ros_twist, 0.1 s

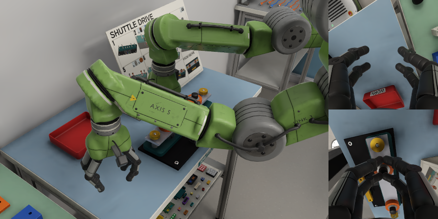R 436 143 981, 0 0 -100, 98 -18 0, 0, tips 18 -6 147, 18 6 147, -18 4 145, -18 -8 145. L 413 379 965, 0 -1 -100, 48 88 0, 52, tips 19 34 147, 18 -34 147, -18 -34 147, -18 34 147. Base. Camera 37 727 1530, 45 -67 -59, -82 -57 2

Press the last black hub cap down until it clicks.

right_twist: {linear: {x: 0.002, y: 0.002, z: 0.046}, angular: {x: 0.00, y: 0.00, z: 0.00}}
right_gripper: {position: 0.003}
right_thumb: {thumb_x: 0.000, thumb_y: -0.077, thumb_z: 0.008}
right_index: {index_x: 0.000, index_y: 0.080, index_z: 0.010}
right_middle: {middle_x: 0.000, middle_y: 0.076, middle_z: 0.008}
right_ring: {ring_x: 0.000, ring_y: -0.065, ring_z: 0.009}
left_twist: {linear: {x: 0.003, y: 0.002, z: -0.002}, angular: {x: 0.00, y: 0.00, z: 0.00}}
left_gripper: {position: 0.053}
left_thumb: {thumb_x: 0.000, thumb_y: 0.000, thumb_z: 0.000}
left_index: {index_x: 0.000, index_y: 0.000, index_z: 0.000}
left_middle: {middle_x: 0.000, middle_y: 0.000, middle_z: 0.000}
left_ring: {ring_x: 0.000, ring_y: 0.000, ring_z: 0.000}
cmd_vel: {linear: {x: 0.000, y: 0.000}, angular: {z: 0.00}}
